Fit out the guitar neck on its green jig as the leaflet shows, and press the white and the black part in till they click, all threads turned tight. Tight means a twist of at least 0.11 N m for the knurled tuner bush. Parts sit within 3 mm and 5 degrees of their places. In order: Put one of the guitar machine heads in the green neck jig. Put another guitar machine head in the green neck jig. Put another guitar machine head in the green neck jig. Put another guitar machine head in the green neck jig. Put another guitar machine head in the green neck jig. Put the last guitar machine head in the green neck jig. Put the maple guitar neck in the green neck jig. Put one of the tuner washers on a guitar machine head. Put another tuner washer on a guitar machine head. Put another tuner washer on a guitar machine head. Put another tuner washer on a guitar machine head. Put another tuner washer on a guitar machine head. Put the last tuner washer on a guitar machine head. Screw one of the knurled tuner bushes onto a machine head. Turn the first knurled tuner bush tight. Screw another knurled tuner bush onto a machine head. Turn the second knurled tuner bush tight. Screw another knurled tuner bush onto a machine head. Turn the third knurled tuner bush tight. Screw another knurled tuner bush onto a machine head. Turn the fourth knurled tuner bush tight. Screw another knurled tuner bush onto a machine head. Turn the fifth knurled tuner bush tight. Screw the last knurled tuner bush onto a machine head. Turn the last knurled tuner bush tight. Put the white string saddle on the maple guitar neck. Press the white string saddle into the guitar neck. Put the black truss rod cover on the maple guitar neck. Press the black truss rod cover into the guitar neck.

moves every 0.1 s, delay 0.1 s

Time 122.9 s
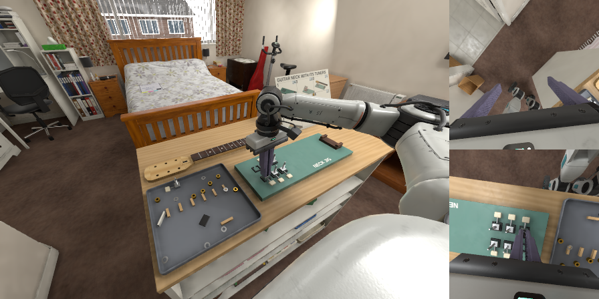C539 R539604347509600497412507454006e602540318 L384568264500600500518500598128e378516191

R500503501503500506500
R500503501502500505500
R500502501502500504500
R500500501501500503500
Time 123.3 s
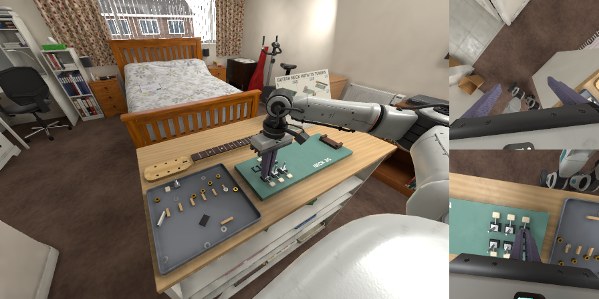C539 R539605347501600499411501454006e606540314 L384568264500600500518500598128e378516191

R500500501
hold
hold
R500500501501500500520
hold
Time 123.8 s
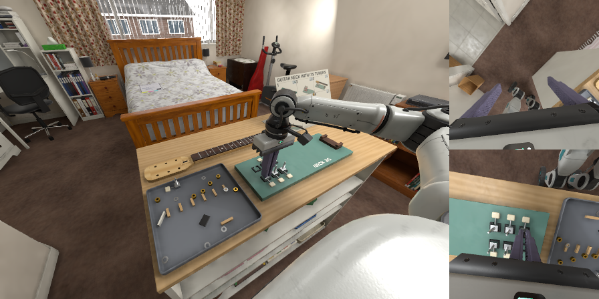C539 R540605347500600500411500454006e607540314 L384568264500600500518500598128e378516191

hold
R500500500500500500500
hold
hold
R500497500
